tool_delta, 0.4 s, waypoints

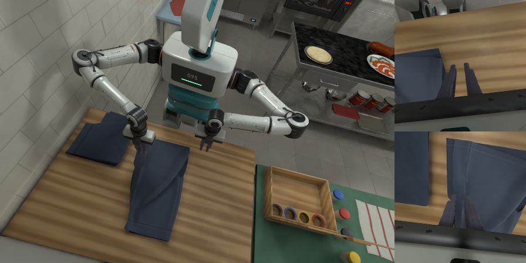R -150 871 428, -2 100 -8, 98 0 -21, 20. L 161 844 457, 0 100 1, 98 0 -20, 20. Base. Camera 1805, 12 83 55, 99 -15 0

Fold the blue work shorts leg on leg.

R552538562500509500500 L500500500
